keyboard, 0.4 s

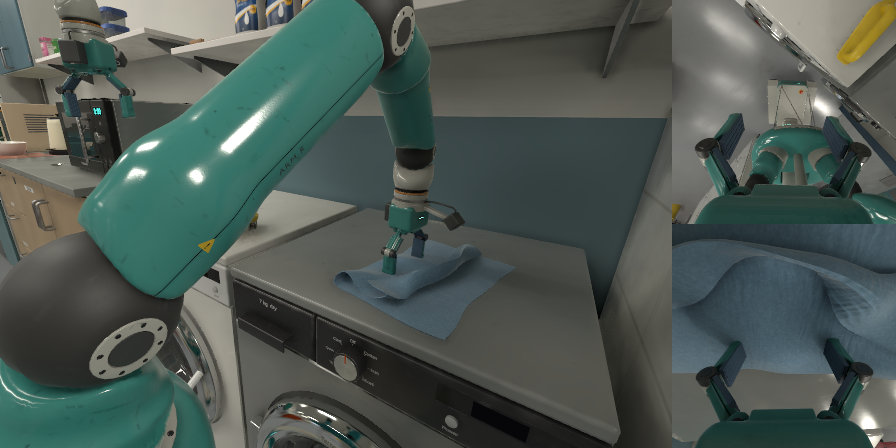R 145 281 576, 0 100 1, -69 1 -72, 96. L -465 3 647, 0 100 0, 100 0 0, 96. Camera 1132, 1 32 95, 100 -2 0

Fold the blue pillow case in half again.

R> d26 s33 k1 e28
